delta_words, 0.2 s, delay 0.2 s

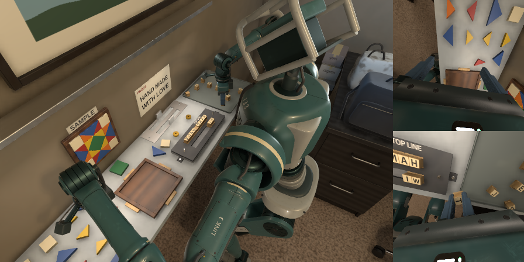R 121 726 876, 7 100 -2, 5 2 100, 17. L -256 638 265, -1 100 0, -77 -1 63, 110. Base. Camera 802, -1 73 68, 100 1 0

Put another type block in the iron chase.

R left 60 down 3 near 98 tipnear 6 ccw 48 close 8 L right 0 tipaway 0 B500500500
